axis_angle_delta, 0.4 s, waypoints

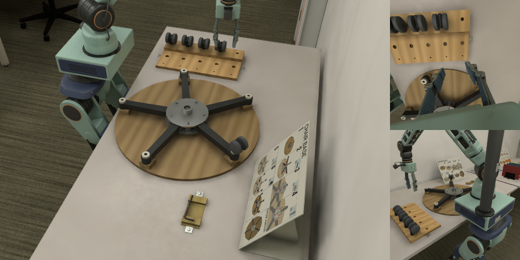R 485 229 168, 0 -1 -100, 98 21 0, 63. Base. Camera 724 -1263 1116, -17 69 -70, 97 25 1

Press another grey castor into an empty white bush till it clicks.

position: -3.5 12.1 -1.7; rotation: 0.07 0.01 -1.00 9.6
base: 0.0 0.0 0.0
